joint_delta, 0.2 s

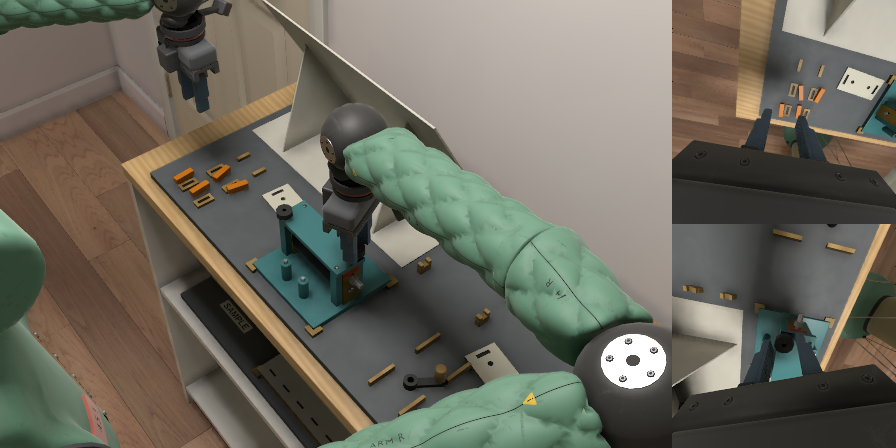R joints 116 28 -104 120 -72 78 -30, 589 27 129, 2 -1 -100, -89 -46 -1, 32. L joints 103 80 -82 128 104 -104 53, 541 420 171, 0 -1 -100, 5 -100 1, 34. Torso joints 491. Camera 109 -620 1033, 39 56 -73, 82 -57 -1

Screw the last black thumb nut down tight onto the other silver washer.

R474505528499488524231500 L500500500500500499500500
